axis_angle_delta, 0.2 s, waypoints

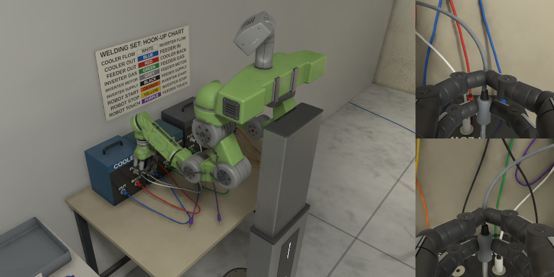R 449 -231 219, 0 1 -100, 1 100 1, 0, tips 19 -4 146, 18 6 146, -18 12 145, -18 -13 145. L 450 220 222, 0 0 -100, 1 100 0, 0, tips 19 6 143, 18 -5 143, -18 -13 145, -18 12 145. Base. Camera -626 1022 1227, 56 -63 -53, -74 -67 1

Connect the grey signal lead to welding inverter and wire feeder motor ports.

right position: 0.8 -2.9 -2.0; thumb: 0.0 2.7 -1.8; index: 0.0 -3.9 -2.9; middle: 0.0 -3.7 -2.4; ring: 0.0 3.7 -2.3
left position: 0.2 -3.7 -0.4; rotation: 0.08 0.11 -0.99 0.1; thumb: 0.0 -2.0 -1.2; index: 0.0 2.8 -1.8; middle: 0.0 3.8 -2.4; ring: 0.0 -3.7 -2.4
base: 0.0 0.0 0.0
